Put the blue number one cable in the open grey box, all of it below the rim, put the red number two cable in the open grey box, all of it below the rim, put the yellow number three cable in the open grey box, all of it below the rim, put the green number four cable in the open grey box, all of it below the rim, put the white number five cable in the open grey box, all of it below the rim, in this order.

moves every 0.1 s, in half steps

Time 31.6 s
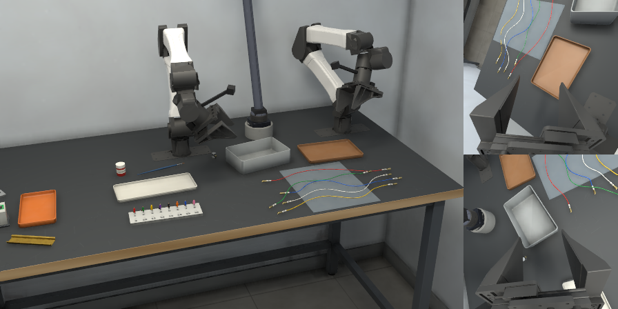C526 R498683676564575514504515401075 L591682713481580443452542577075

L500500500500500500460
R495500496500502500500 L498502495506504505460
R488500488500506500500 L495504488516512512460
R472502475500512500500 L485508471532528525472
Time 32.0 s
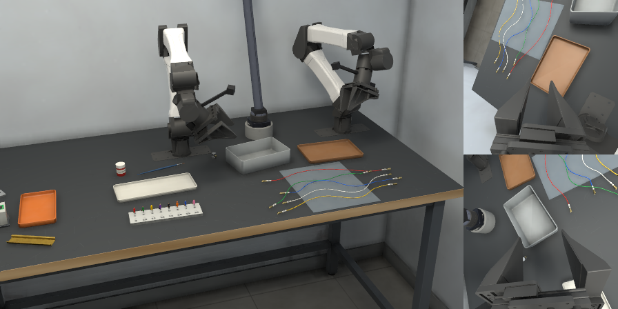C526 R498683675564575514503515401075 L590683713478581446452539578035

R453502459498520499500 L477512447554548535500
R431504446498528499500 L469516414563564535500
R412504439498534499500 L460524380566574530500
R394504439498538499500 L456536358554574517500
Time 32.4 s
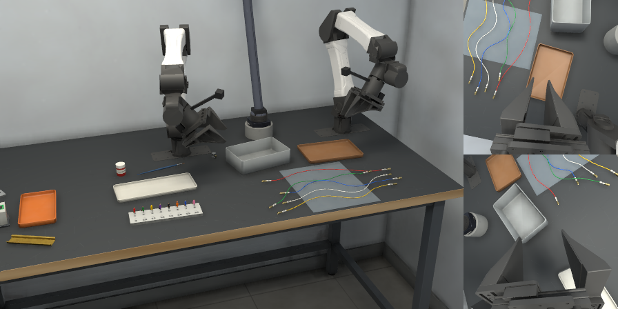C526 R489684668565575504488516402075 L586685702453586479471507595025

R381502444496540498500 L450546347541568507500
R374498452494540499500 L449550344525560499500
R371498464494538499500 L450548342512552493500
R377496478494536499500 L452550343503546490500
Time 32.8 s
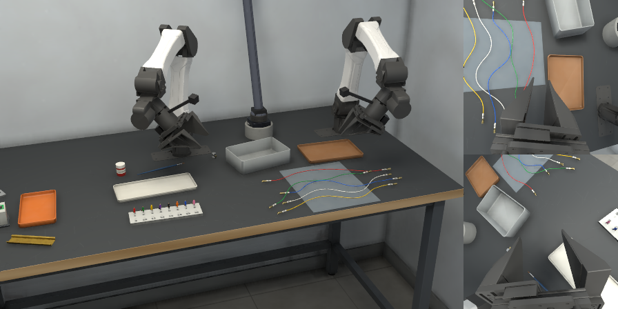C526 R472685660565575488466515407075 L580691679449586504498495600025

R387496489494532499500 L453554346495540488500
R405496498494524499500 L459564364492534489500
R427496504496518500500 L466580397492526489500
R450496507 L477590433495520491500
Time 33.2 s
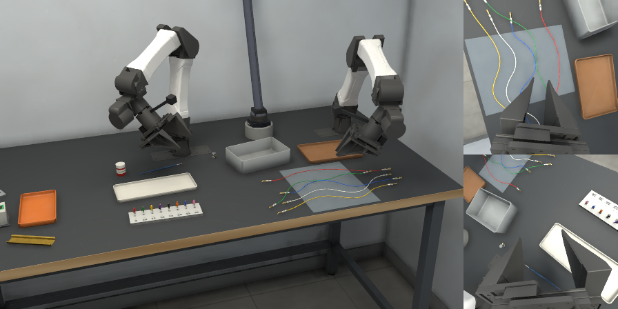C526 R458685659563574476453513413075 L574698659453588507512499599025

L489598463496512494500
L496588480
L501570485
L501554494
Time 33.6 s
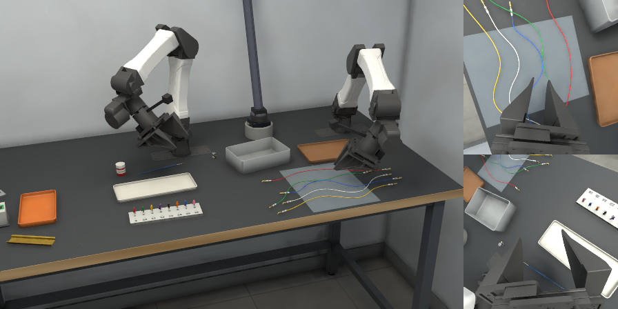C526 R456685659563573475452512413075 L573707656454588507515500599025

L499542497
R493498501502500501500 L500534500499504497500
L499528502
R493498501
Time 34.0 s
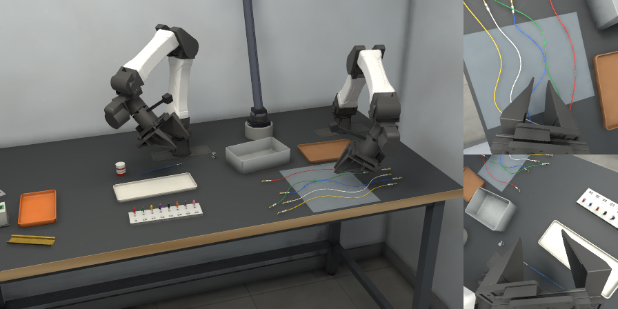C526 R456685659563573475452512413075 L573709655454589505515502599025

L497532505
L494544508
L491558509
L488572512
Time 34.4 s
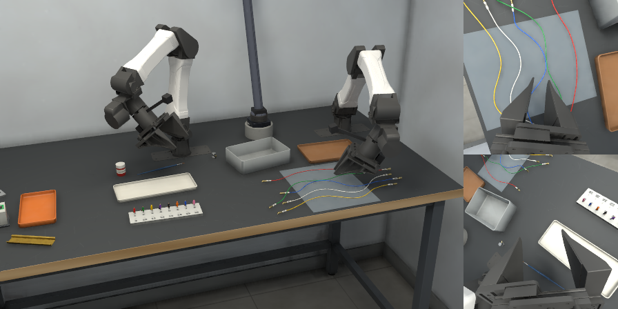C526 R456685659563573475452512413075 L572711655454589505515503599025

L488576512
L489574508
L493568505
L495562502
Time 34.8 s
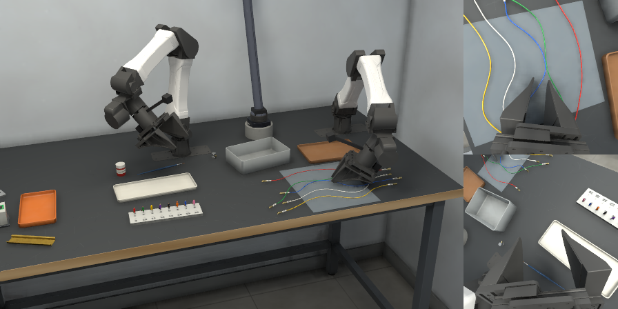C526 R456685659563573475452512413075 L571718656454589506516501599025

L497554501
L496548503502502496497
L498546504
L497546505504502495497
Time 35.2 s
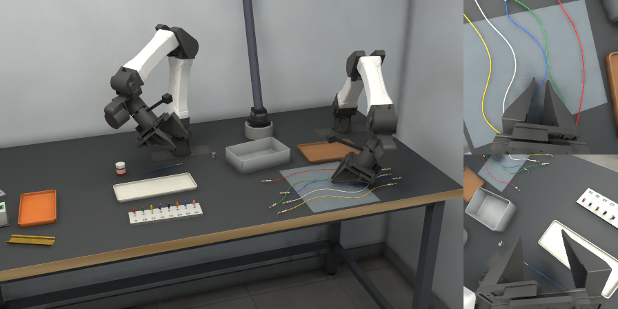C526 R456685659563573475452512413075 L571718655453588505516503599019

hold
L498546508504502495497
hold
L498546508504502495497
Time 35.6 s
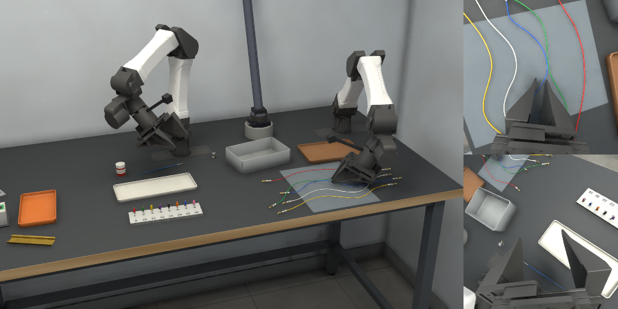C526 R456685659563573475452512413075 L571718655453588505516503599014

hold
L498546508504502495497
hold
L498546508504502495497
